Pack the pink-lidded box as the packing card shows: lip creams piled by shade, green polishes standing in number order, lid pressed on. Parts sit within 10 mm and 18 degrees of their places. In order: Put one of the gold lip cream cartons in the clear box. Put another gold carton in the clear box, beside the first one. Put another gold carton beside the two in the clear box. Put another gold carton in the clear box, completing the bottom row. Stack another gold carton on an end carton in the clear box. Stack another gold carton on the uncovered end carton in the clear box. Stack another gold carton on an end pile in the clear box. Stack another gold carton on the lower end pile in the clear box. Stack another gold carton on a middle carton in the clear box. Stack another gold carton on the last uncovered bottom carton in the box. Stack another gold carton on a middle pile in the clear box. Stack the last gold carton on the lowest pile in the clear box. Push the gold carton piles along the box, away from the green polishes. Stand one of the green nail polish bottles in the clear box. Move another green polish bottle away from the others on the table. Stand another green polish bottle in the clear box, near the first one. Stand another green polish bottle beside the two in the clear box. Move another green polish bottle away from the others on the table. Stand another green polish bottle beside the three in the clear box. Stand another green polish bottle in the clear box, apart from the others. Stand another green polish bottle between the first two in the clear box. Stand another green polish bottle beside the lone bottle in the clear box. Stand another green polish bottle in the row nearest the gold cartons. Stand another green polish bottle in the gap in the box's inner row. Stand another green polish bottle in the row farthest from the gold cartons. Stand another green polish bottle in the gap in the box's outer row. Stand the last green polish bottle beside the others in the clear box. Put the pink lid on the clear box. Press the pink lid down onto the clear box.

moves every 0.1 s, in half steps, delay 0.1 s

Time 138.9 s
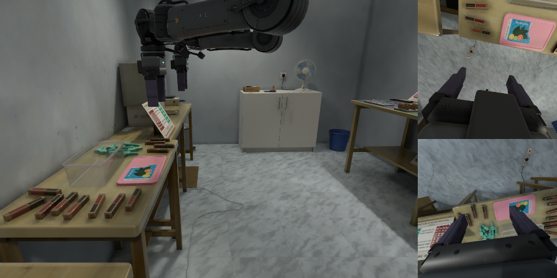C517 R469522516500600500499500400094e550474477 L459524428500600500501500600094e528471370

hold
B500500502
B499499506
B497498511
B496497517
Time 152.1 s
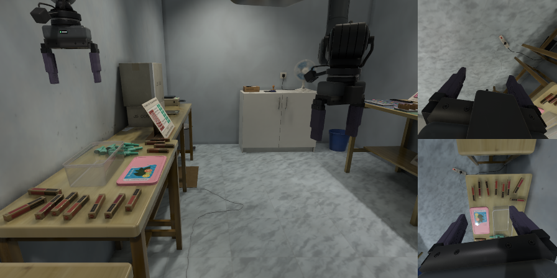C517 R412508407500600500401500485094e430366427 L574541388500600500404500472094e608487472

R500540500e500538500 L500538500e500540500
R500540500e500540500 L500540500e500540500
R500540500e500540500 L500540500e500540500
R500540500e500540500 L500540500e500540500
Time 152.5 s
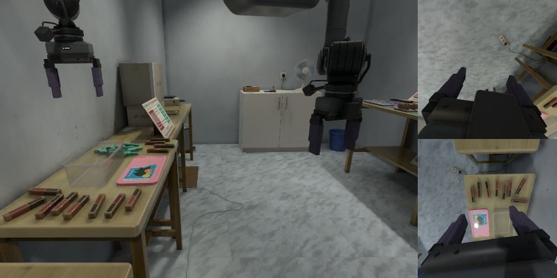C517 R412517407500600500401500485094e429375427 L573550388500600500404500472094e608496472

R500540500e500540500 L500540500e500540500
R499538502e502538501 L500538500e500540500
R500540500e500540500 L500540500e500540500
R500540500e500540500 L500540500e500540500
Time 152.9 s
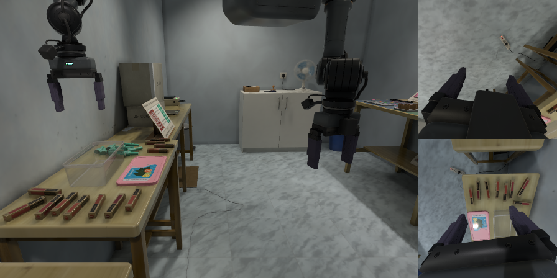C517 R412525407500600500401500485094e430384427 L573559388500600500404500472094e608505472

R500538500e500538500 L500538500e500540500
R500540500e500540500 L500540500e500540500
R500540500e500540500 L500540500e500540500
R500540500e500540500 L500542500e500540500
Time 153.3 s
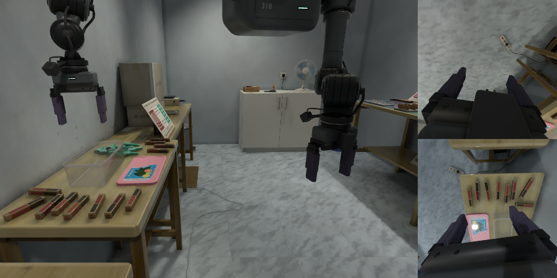C517 R412534407500600500401500485094e429393427 L573568388500600500404500472094e608513472

R500538500e500538500 L500538500e500540500
R500540500e500540500 L500538500e500540500
R500540500e500540500 L500540500e500540500
R500540500e500540500 L500540500e500540500
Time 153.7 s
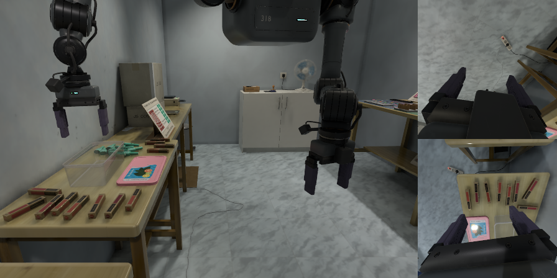C517 R412543407500600500401500485094e430402427 L573577388500600500404500472094e608522472

R500538500e502538501 L500538500e500540500
R500538500e500538500 L500538500e500540500
R500538500e500538500 L500540500e500540500
R500540500e500540500 L500540500e500540500
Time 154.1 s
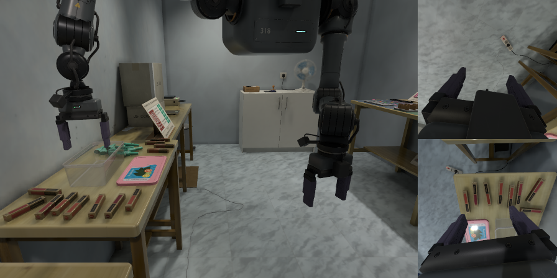C517 R412552407500600500401500485094e430411427 L573586388500600500404500472094e608531472

R500540500e500540500 L500540500e500540500
R500540500e500540500 L500538500e500540500
R500536500e502536501 L500536500e500540500
R500528500e506530502 L500528500e500540500
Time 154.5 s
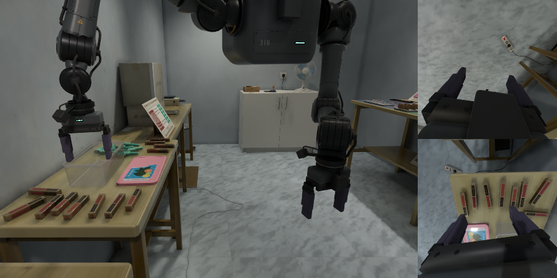C517 R412561407500600500401500485094e430419427 L573595388500600500404500472094e608540472

R498518499e504520501 L500520500e500530500
R500512500e502512501 L500512500e500514500
hold
hold
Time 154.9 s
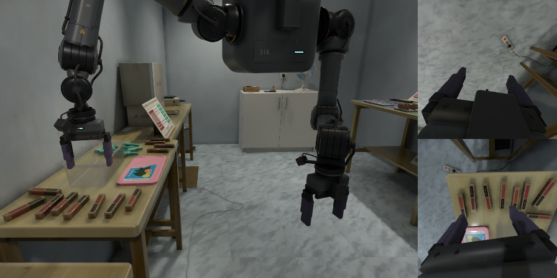C517 R411565407500600500401500485094e430424427 L573599388500600500404500472094e608547472

hold
R500518500500500500460
R498540499500500500460
R500560500500500500460
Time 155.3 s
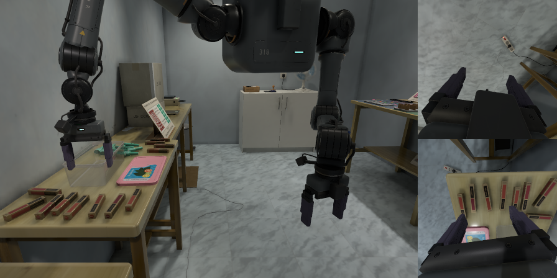C517 R412567407500600500401500485094e430426427 L573599388500600500404500472094e608546472

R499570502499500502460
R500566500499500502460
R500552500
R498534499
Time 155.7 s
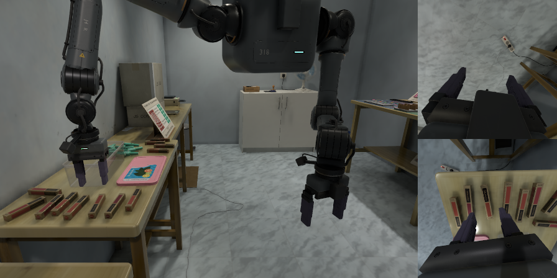C517 R412581407500600500401500485044e424438426 L574599388500600500404500472094e608547472

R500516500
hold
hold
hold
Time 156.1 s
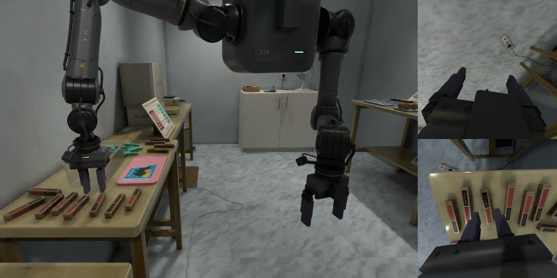C517 R412586407500600500401500485033e423443426 L573599388500600500404500472094e608546472

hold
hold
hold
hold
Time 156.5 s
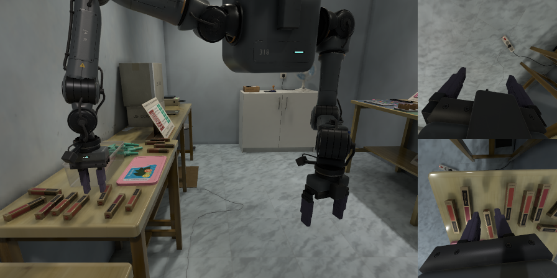C517 R412586407500600500401500485033e423443426 L573599388500600500404500472094e608547472

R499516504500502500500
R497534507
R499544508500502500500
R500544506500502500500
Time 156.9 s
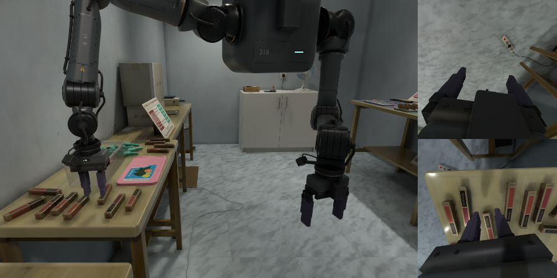C517 R411589408500600500401500486033e422446426 L573599388500600500404500472094e608547472

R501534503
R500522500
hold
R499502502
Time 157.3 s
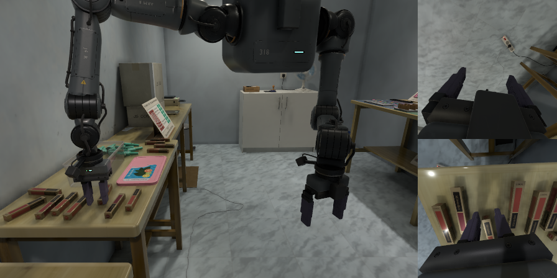C517 R411597409500600500401500487033e420454427 L574599388500600500404500472094e608547472

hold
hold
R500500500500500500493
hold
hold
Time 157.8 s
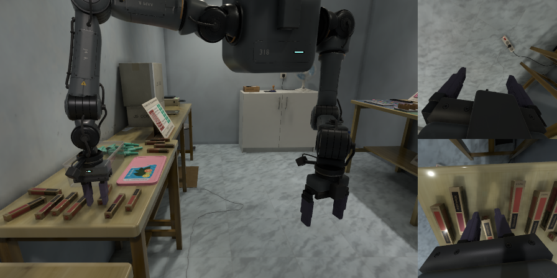C517 R411597409500600500401500487033e420454427 L573599388500600500404500472094e608547472

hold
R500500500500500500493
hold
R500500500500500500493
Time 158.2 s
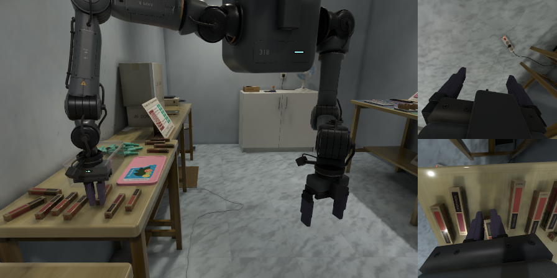C517 R411597409500600500401500487019e420454427 L573599388500600500404500472094e608547472

hold
R500498500
R500480500
R500456500
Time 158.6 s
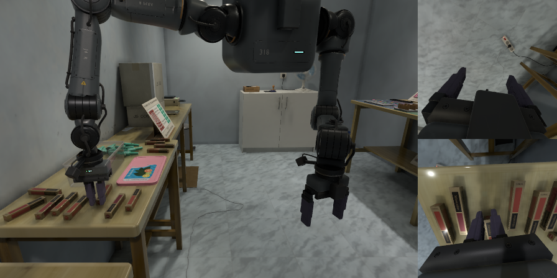C517 R411597409500600500401500487018e420454427 L573599388500600500404500472094e608547472

R497428503500498500500
R494410511500490500500
R483406534501470498500
R469414561501450498500
